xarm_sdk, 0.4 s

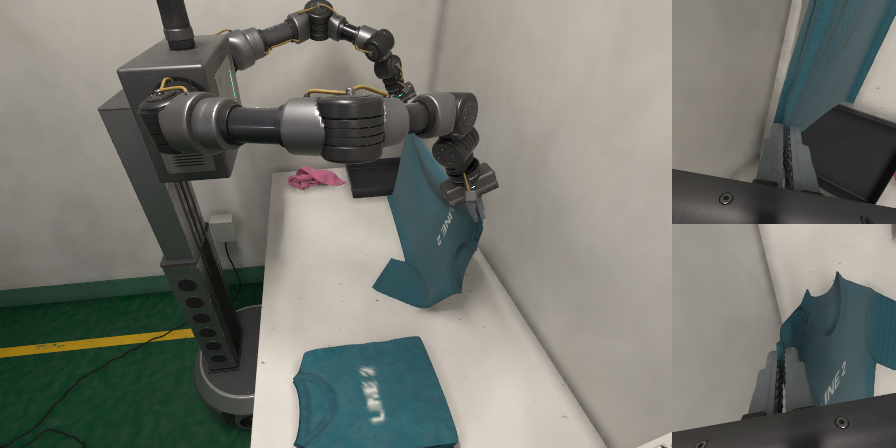R 723 -324 371, 43 0 -90, -90 0 -43, 5. L 721 304 372, 43 0 -90, -90 -1 -43, 4. Base. Camera 331 -957 875, 6 79 -61, 99 -10 -3
right.set_servo_cartesian([723.4, -324.0, 371.3, -154.3, -0.2, -89.9])
right.set_gripper_position(39)
left.set_servo_cartesian([721.2, 303.8, 372.3, -154.3, -0.3, -89.8])
left.set_gripper_position(33)
base.move(0.0, 0.0, 0.0)

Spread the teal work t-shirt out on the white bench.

right.set_servo_cartesian([744.2, -325.3, 432.3, -145.3, -0.3, -89.9])
right.set_gripper_position(54)
left.set_servo_cartesian([742.9, 303.0, 432.6, -145.5, -0.3, -89.7])
left.set_gripper_position(0)
